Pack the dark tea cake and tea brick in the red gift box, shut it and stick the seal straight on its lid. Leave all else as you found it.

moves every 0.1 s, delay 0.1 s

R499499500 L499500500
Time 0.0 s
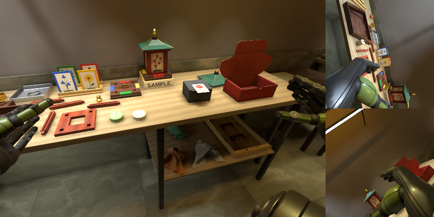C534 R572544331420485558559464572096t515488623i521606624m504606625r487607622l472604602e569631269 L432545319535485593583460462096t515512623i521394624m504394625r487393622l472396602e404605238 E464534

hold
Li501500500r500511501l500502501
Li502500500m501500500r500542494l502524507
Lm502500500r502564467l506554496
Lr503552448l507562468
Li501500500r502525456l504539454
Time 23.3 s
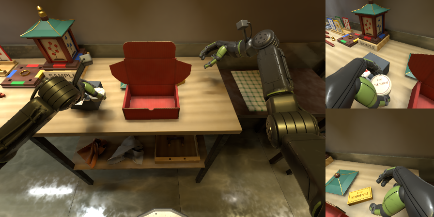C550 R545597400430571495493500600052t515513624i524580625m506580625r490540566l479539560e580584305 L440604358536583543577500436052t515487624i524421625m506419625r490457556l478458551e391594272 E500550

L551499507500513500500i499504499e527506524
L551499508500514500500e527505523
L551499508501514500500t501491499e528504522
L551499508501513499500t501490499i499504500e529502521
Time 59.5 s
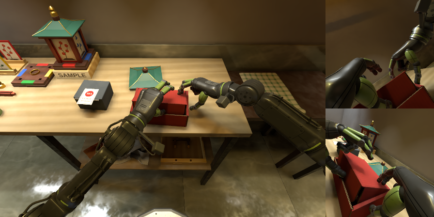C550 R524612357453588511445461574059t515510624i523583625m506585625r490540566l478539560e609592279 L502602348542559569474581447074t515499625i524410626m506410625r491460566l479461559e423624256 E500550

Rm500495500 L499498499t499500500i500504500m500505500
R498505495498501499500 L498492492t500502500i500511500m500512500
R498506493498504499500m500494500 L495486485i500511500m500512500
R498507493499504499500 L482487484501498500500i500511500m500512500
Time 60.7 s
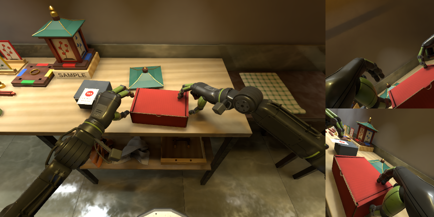C550 R523615355454588513450462578057t515510624i524582625m507583626r490540566l478539560e610594277 L467599343531558575480581445045t515492625i524432625m506433625r490460566l479461559e400616238 E500550

R498473515492505507500m500503500 L449505502500494501500t500487500
R499476518489507508500m500506500 L449505501500494501500t500487500
R499478518489507509500 L450505501501494500500t501494499i500504499m500503499
R499483515492506507500m500503500 L451505500501495500500t500497500i500501500m500501500
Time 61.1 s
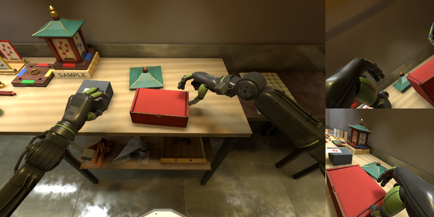C550 R523605360448585507458468585056t515510624i524583625m507580625r490540566l478539560e608592283 L444601343524558578484581444030t515477624i524433625m506433625r490460566l479461559e392608228 E500550

R499488510494505505500 L454505499500495501500t500495499i500502499m500503499
R500493505 L463504499500496501500t500498500i500498500m500499500
L474502499
L487500499501499500500i500498501
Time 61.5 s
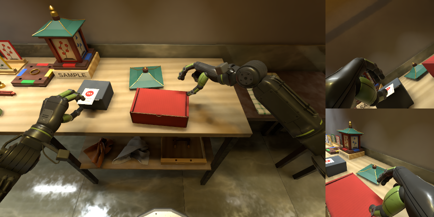C550 R522599365441581502467474591058t515510624i524583625m507583625r490540566l478539560e605590286 L425604343518558580487582444022t515472624i524435625m506435625r490460566l479461559e389603220 E500550

R501499499 L496499499
hold
hold
hold
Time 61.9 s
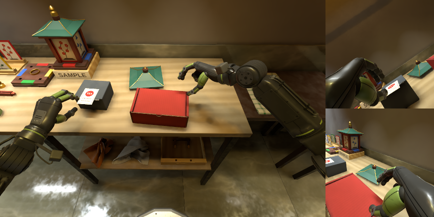C550 R522599365442581503467473590058t515510624i524583625m507583625r490540566l478539560e605590286 L421604343518557580488582444025t515473624i524433626m506434625r490460566l479461559e388602219 E500550

hold
Rt500512500i500489500m500490500 L502507504
Rt500513500i500488500m500488500 L502516509
Rt500512500i500488500m500488500 L502519512
Rt500499500i500499500m499500500 L503518513
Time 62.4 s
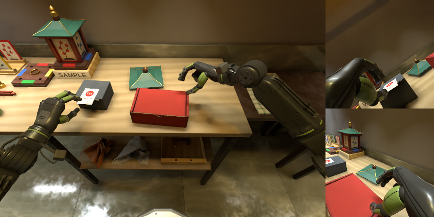C550 R522599365442581503467473590042t515518624i524575625m507575625r490540566l478539560e605590286 L421607345518557580488582444025t515473624i524433626m506434625r490460566l479461559e390604221 E500550

Rt501504499i500497499m500498499r500500499l500500499 L503512514
R501499499500500501500t500502500i500496500m500496500r499500500l501500500 L502506515
Ri500496500m500496500 L501502514
Rt500503501i500497501m500496501r500500501 L501500512
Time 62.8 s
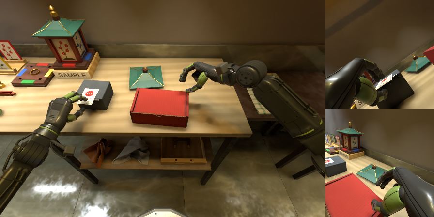C550 R522599365441581502467473590032t515523624i524570625m506570625r490540566l479539559e605590286 L422613352518557580488582444025t515473624i524433626m506434625r490460566l479461559e393608227 E500550

Rt500503500i500499500m500499500 L501499507
Rt501512498i499495499m500495499r500501498l500500498
Rt500501500i500499500m500499500r500501500l499500500
Rr500500501l500500501
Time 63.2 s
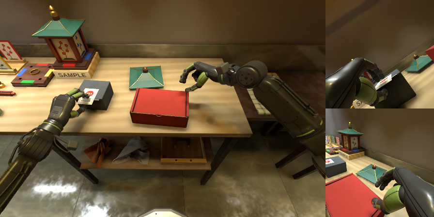C550 R522600365441581502467473591024t515528624i523566625m506567625r490540566l479539559e605591286 L422614355518557580488582444025t515473624i524433626m506434625r490460566l479461559e393609230 E500550

Rt499501501i501497501m500496501r500500501l500500501 Lt500496501i500506500m500504501
Ri500495500
Rt500505500i500494500m500495500 Lt500496500i500506500m500505500
R500498499t500505500i500494500m500494500 Lt500494500i500506500m500506500
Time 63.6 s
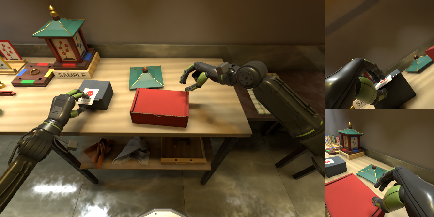C550 R522600365441581502467473591017t515531625i524563626m506563626r490541566l478539560e605591286 L422614355518557580488582444019t515471625i524437626m506436626r490460566l479461559e393609230 E500550

Rt500505500i500494500m500494500 Lt500494500i500506500m500506500
Rt500505500i500494500m500494500 Li500506500m500505500
Rt500505500i500493500m500494500 Lt500495500i500507500m500506500
Rt500505500m500494500 Lt500494500i500505500m500506500
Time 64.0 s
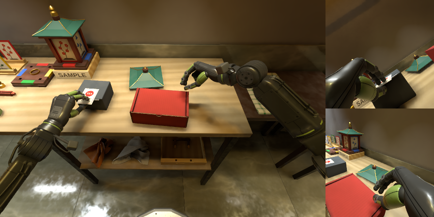C550 R522599365441581502467473591005t515536625i524556626m506556626r490541566l478539560e605590286 L422614355518557580488582444006t515464625i524444626m506443626r490460566l479461559e393609230 E500550

Rt500505500i500496499 Li499501499m500501499
Rt500503499i499497499m500498499 Lt500495498i499506498m500503498
Rt500507498i499496499m500496498r500500499l501500499 L501500500t501489496i498510497m500506496r500499498l500500499
Rr500500497l501500497 Lt501485494i497513496m499510496r500500497l500500497
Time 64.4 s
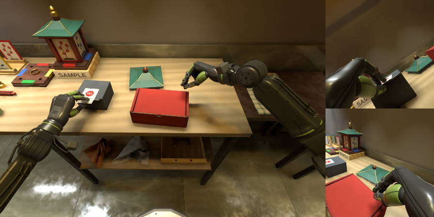C550 R522599365441581502467473590000t515541625i524551626m506551626r490541566l478539560e605591286 L422613355518557580488582445002t515461625i524445627m506445626r490460566l479461559e393609230 E500550

Rt500504499i499498499m500498499 Lt502484494i496513495m499510496l501500497
Rt500503499r500500497 Lm499508496r500500497
Lr500500497l501499497
Rt500504499i500498499m499498499
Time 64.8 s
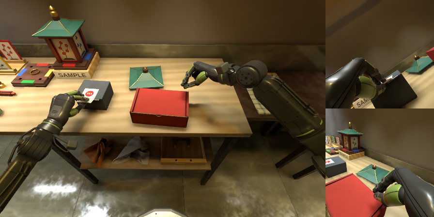C550 R522599365441581502467473590000t515541625i523550625m507550625r490541563l479539557e605591286 L422613356518556581488583445000t515460624i524447626m506447625r490460563l479461557e392609230 E500550

Rl500501499 Li497512495r500499497
Lr500499497l500500498
Rr500501499 Ll500500498
hold
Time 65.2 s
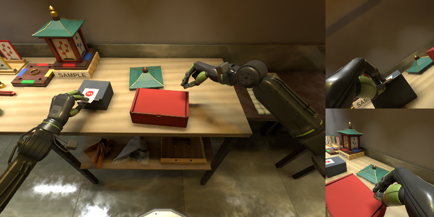C550 R522599365441581502467473591000t515542625i524550625m506550625r490541562l479540556e605591286 L422613356518556581488583445000t515459624i524447626m506447625r490460559l479460554e393609230 E500550

Lr500499498l500499498
Rr500500499
hold
Lr500498499l500499499
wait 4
L500501498
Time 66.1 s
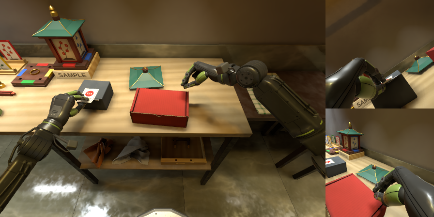C550 R522599365441581502467473591000t515542625i524550625m506550625r490541561l479540556e605590286 L422613356518556581488583445000t515459624i524447626m506447625r490457556l478458550e393609230 E500550

L500496497
L500489495
L500481491
L499476490
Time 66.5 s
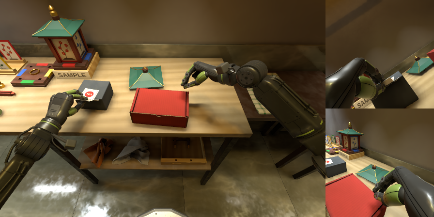C550 R522599365441581502467473591000t515542625i524550625m506550625r490541561l479540556e605590286 L422610354518557580488582444000t515459624i523449626m506448625r490457556l478458550e391608230 E500550

L499474490
L500472490
L506470491
L515470492500500500500e489487505
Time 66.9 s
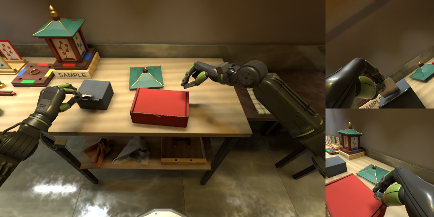C550 R522599365441581502467473591000t515542625i524550625m506550625r490541561l479540556e605590286 L422599350518557580488582444000t515459624i523449626m506448625r490457556l478458550e386602228 E500550

L530481496e501502513
L544492501500500499500
L550497503500500498500
L551499503
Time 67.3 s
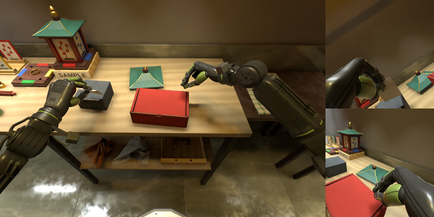C550 R522599365441581503467473590000t515542625i524550625m506550625r490541561l479540556e605590286 L437593350518557580489582444000t515459624i523449626m506448625r490457556l478458550e387603233 E500550

L550499503500500499500
L550498503500500498500
L549499503
L549499503500500498500e541520523
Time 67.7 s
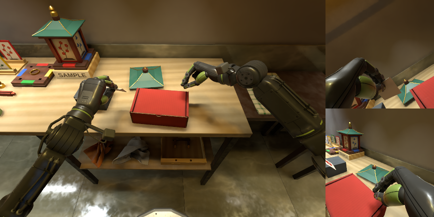C550 R522599365441581502467473591000t515542625i524550625m506550625r490541561l479540556e605590286 L458593352519557580491582443000t515459624i523449626m506448625r490457556l478458550e402616244 E500550

L549499503e543517521
L549499503
L549499503500501498500
L548499503e541507515
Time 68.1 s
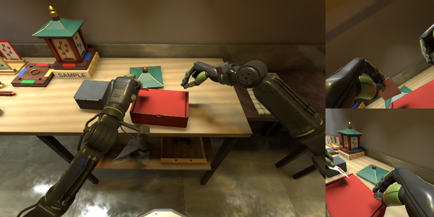C550 R522599365441581502467473591000t515542625i524550625m506550625r490541561l479540556e605590286 L480593354520557580493582443000t515459624i523449626m506448625r490457556l478458550e421624253 E500550

L541503502500500499500e526501517
L532508501500500499500e512498515
L517514499e499498506
L504517497e495500495
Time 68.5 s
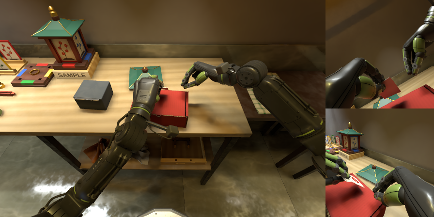C550 R522599365441581502467473591000t515542625i524550625m506550625r490541561l479540556e605590286 L496596356521557580494582443000t515459624i523449626m506448625r490457556l478458550e433626259 E500550

L498516494t501486494i498509496e495503488
L497512492e497503488
L498506494e499502493
Le500501498
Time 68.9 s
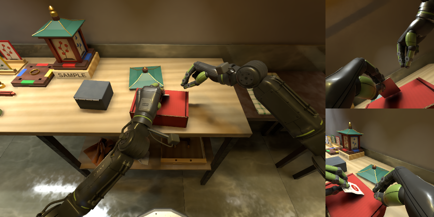C550 R522599365441581502467473590000t515542625i524550625m506550625r490541561l479540556e605591286 L496602354521557579494582443000t515459624i524449625m506448625r490457556l478458550e432626256 E500550

hold
hold
R499499499
hold
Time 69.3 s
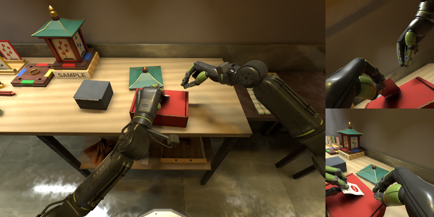C550 R522599365441581502467473591000t515542625i524550625m506550625r490541561l479540556e605590286 L496602354521557579494582443000t515459624i524449625m506448625r490457556l478458550e432627255 E500550

hold
R498499499 L498499499
hold
hold
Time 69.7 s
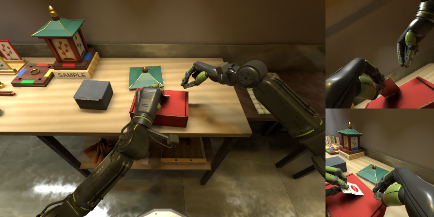C550 R522599365441581502467473590000t515542625i524550625m506550625r490541561l479540556e605591286 L496602354521557580494582443000t515459624i524449625m506448625r490457556l478458550e431627255 E500550

hold
hold
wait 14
R490502498502498499500 L500501498498497498500e504500500
R481505497504496499500 L500504496496495497500e506501500
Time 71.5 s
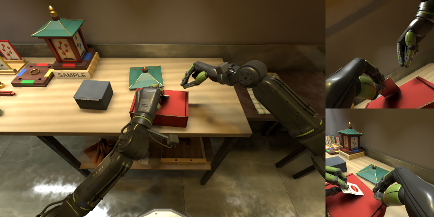C550 R522599365441581503467473590000t515542625i524550625m506550625r490541561l479540556e605591286 L496602354521557579495582443000t515459624i524449625m506448625r490457556l478458550e431627255 E500550

R475508496504494500500 L500506495494495497500e504499504
R473509495505494500500 L500507496492496498500e499497510
R472508496506494500500 L500507497490497500500e495494515
R471508495506494499500 L499508497488499501500e497495515
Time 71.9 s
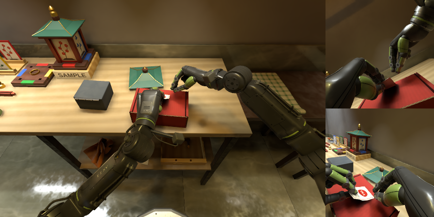C550 R511604363441581503459467585000t515542625i524550625m506550625r490541561l479540556e600594288 L496606352518564575502576435000t515459624i524449625m506448625r490457556l478458550e433626257 E500550

R473508496505494499500 L499507498487500502500e501496513
R476509496504495500500 L499506498488500502500e504497512
R484509497503496500500 L500504499490500501500
R492510498502498500500 L500502499493500501500
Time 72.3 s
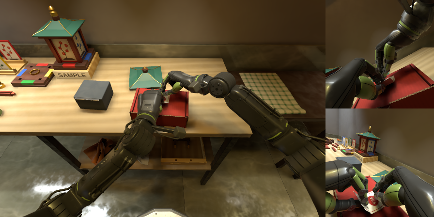C550 R500608362441581504452462579000t515542625i524550625m506550625r490541561l479540556e593597290 L496610351516577562501563422000t515459623i524449625m506448625r490457556l478458550e433624262 E500550

R497508499 L500500499
R499507498 L500499499499500500500
R499506498
R500507499t501506498i499497499m500497498
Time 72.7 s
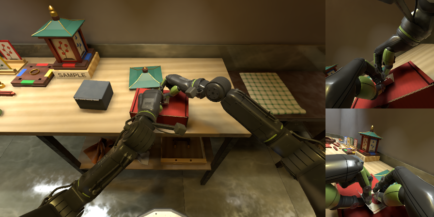C550 R499611362441581504451460578000t515542625i524550625m506551625r490541561l479540556e592599290 L496610351516580558501559419000t515459623i524449625m506448625r490457556l478458550e434624264 E500550

R500507499t501513495i498494498m500494497l500500499
Rt502517493i497492497m499492496r500501498l500500498
Rr500500497 Lt502486495i498508497
Rr500501497l500501498
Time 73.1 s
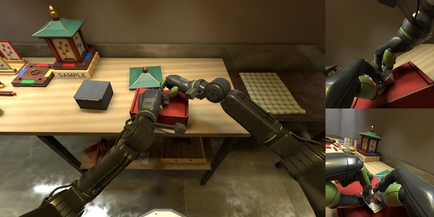C550 R499612362440580505452459578000t515544624i523550625m506550624r490542560l478540554e592599290 L496610351516580558501559419000t515459623i524449625m506448625r490457556l478458550e434624265 E500550

Rr500501497l500501498
hold
Rr499501498l500501498
L500500500
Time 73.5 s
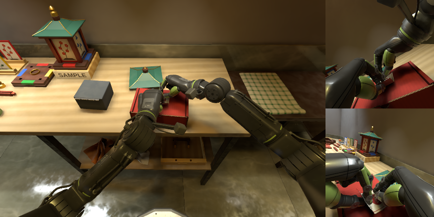C550 R499612362440580505452459578000t515544624i523550625m506550624r490543557l478541552e592599290 L496610351516580558501559419000t515459624i525449625m506448625r490457556l478458550e434624265 E500550

Rt502511495i499493497m500494497r499501498l500501498
Rt501502499i500497499m501498500r500501498
Rt500501499i500499499m500499500r500500501l501500501
Rr500499503l501499503
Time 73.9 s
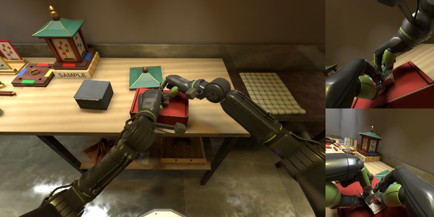C550 R499612362441580505452459578000t515543624i524550625m506550624r490543555l478542550e592599290 L496611351516580558501559419000t515459624i525449625m506448625r490457556l478458550e434624265 E500550

Rr500498504l501498503 Lt501493498i498504499m500504499
Rt501508497i499496499m499496499r500499503l501499503 Lt501500500i500501500m500501500
Rt502515494i498492497m499493497r500500501l500500501 Lt500502500i500498500m500498500
Rt502516494i497491497m500492497r500501499l500501499 Lt500504500i501493501m500496500
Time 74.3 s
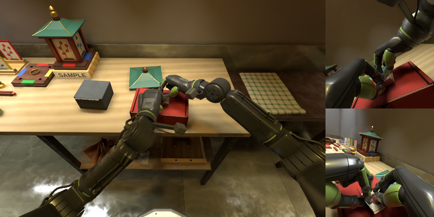C550 R499612362440580505452459578000t515543623i524551625m506551624r490542559l479541554e592599290 L496611351516580558501559419000t515460624i524449626m506447625r490457556l478458550e434624265 E500550

Rr500501498l500501498 Lt500508500i500492499m500492500r500501502l500501501
Rm500492497r500501498 Lt500509500i500490499r500503503l501502505
Rr500501498l500500499 Lt501509500i499494499r500502506l500501504
Rt501506498i500496498m499496499r500501498l500501498 L500498499t501506500i499497500m500498500r500501504l501502504
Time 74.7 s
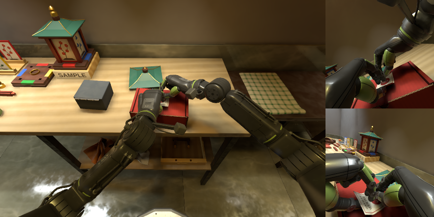C550 R499612362440580505452459578000t515545623i523550626m507550624r490543557l478542552e592599290 L496611351516580558501559419013t514468624i524440625m506440625r490459558l478460553e434624265 E500550

Rt501500499i501498499m499499500l500500499 Lt502504500l500501504
Ri500499499r500499501l501499501 Lr500500502l501501504
Rr500498503l501499503 L500497498t502503501l500499503
Rr500498503l501499503 Lt502502501r500500502l501500502e495497505
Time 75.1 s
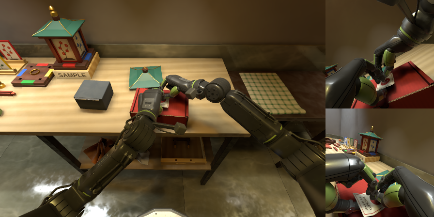C550 R499612362440580505452459578000t515543623i524551625m506550624r490543556l478541552e592599290 L496611352516580558501559419018t515471624i524439625m506439625r490459562l479461558e434624265 E500550

Rr500499503 L500497498r500500502l500500501
Lt502500500
Ri500498500 L500498495t501499500r500500502
Rl500500501 L499498489t501498500
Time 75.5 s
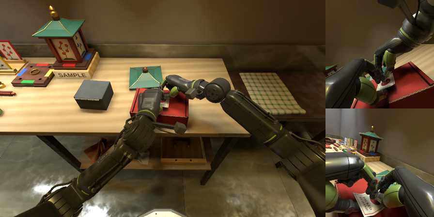C550 R499612362440580505452459578000t515543623i524551625m506550624r490541560l479541554e592599290 L496610351516580558501559419019t516472624i524439625m506439625r490459564l478461559e433623266 E500550

L497498485t499496500
L495498485t499496500
Rt501502500 L488498490
L478498498e478496497
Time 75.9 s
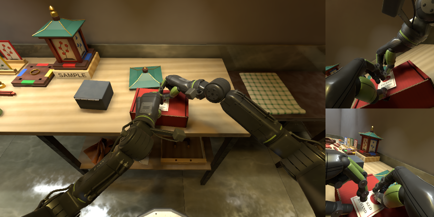C550 R499612362440580505452459578000t515543623i524551626m506551624r490541560l478541555e592599290 L495609346516580558501559419015t515469624i524439625m506439625r490459566l478461559e432624263 E500550

Rm500498500 L472498508
L473498516
L477501519
L481505519
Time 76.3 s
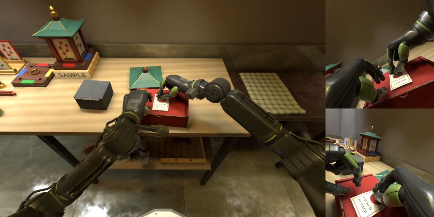C550 R499612362441580505452459578000t515543623i524551626m506551624r490541560l478541555e592599290 L484609350516580558501559419014t515468624i524439625m506439625r490459566l478461559e422622263 E500550

Rm500498500 L487509514
L493512508
Ri499498499 L498510503
L499508501
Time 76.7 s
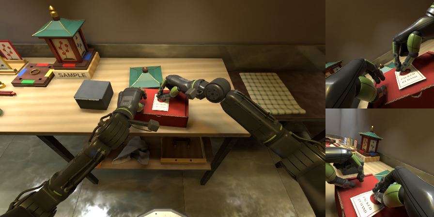C550 R499612362441580505452459578000t516543623i524551626m506551624r490541560l478541555e592599290 L479612355516579559501559420009t517463623i524439625m506439625r490459566l478461559e417620263 E500550

Lt498507502
Lt497509502
Lt497511503
R500506496 L500506501t496512503
R499506489 L500507501t496514503
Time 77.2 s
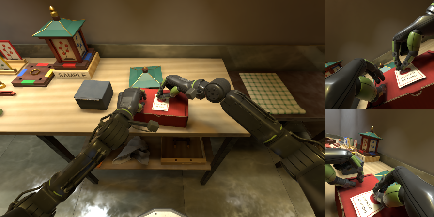C550 R499612362441580505452459578000t515543623i524551625m506551625r490541560l478541555e592599290 L479612355516579559501559420007t517461622i524439625m506439625r490459566l478461559e417620262 E500550

R498506483 L500508501t495515503
R497506481 Lt495516503
R498506481t501505499i499497499m500495499r500500501 Lt495517503
R498506481t501511496i498493497m499492496r500500499 Lt495519503
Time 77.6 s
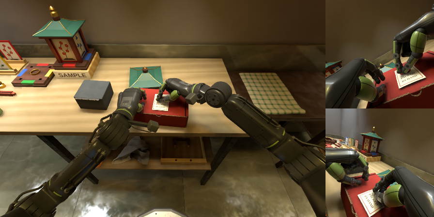C550 R499612357441580505452459577000t515543623i524551626m506552626r490541560l478541555e594601287 L479612355516579559501560420008t517461623i524439625m506439625r490459566l478461559e417620262 E500550

R496506481t501515494i497491496m499489495r500501498l501500498 Lt494520504
R494505482l500501498 Lt494521504
R491505489r500501497l500501498 Lt494522504
R487504500t502513495l500501498 Lt494523503
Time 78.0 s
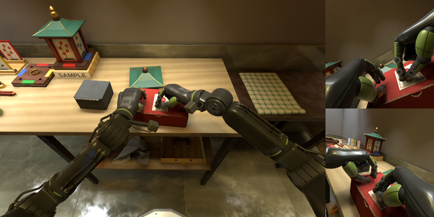C550 R497612349441580505452459578000t515545623i524550625m506551625r490542559l478541553e595603284 L479612355516579559501560420009t516462623i524439625m506439625r490459566l478461559e417620262 E500550

R488504510i498492497m499492496r500501498 Lt494524503
R493504518i497490496 Lt494525503
R498503524t500507498i499493498m500501502r499501498l500501498 L499510500t494526503
R500503526t500500499i500496499m500506504l500500499 Lt494527503
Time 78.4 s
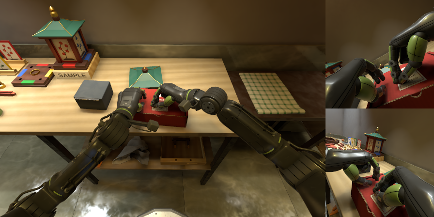C550 R494612352441581504451460578000t516545623i524550625m505543620r490543556l478542552e591603287 L479612356516579560501560420009t516463623i524439625m506439625r490459566l478461559e417620263 E500550

R505504523i500499499r500499501l501499501 Lt493528503
R513504517t499499499m500506503r500498504l501498503
R520505510t499501499m500505503l501498503 Lt492529503
R523505502i499497500m500503503r500499503l500499503 Lt492530502
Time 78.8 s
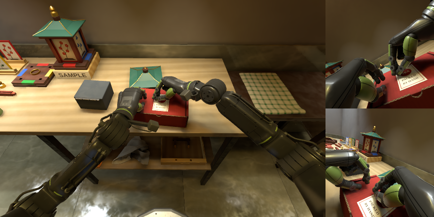C550 R496612361441580504451460578000t516544623i525551626m505546622r490542557l478541552e590600291 L479612355517578560501560420010t516463623i524439625m506439625r490459566l478461559e417620262 E500550

R520505493i499498500m500502502e518496490 Lt492531502
R511505484r500500501
R503506478t501501500l501500500 Lt492531502
R499506475i499496499m500493497 Lt492531502
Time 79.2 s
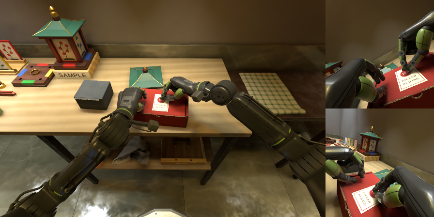C550 R503612358441580505452459578000t515544622i524551626m506555627r490541560l478540555e597599287 L479612355517578560501560420011t516465623i524439625m506439625r490459566l478461559e417620262 E500550

R498505475m500492497
R498505477 Lt492532502
R498505483
R499505491
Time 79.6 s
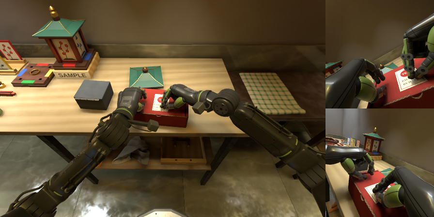C550 R502612349441580505452459577000t514543623i524549625m506556628r490541560l479540555e600601282 L479612355517578560502560420011t516465623i524439625m506439625r490459566l478461559e417620262 E500550

Lt492533501
hold
hold
R500495498t501499500i500501500m500495497r500500501l500500501 L499503498t492547498i500487500m500487500
R502485499t501488502i502512503m500506499r500500502l500500502 L498495498t493552496i500482500m500482500
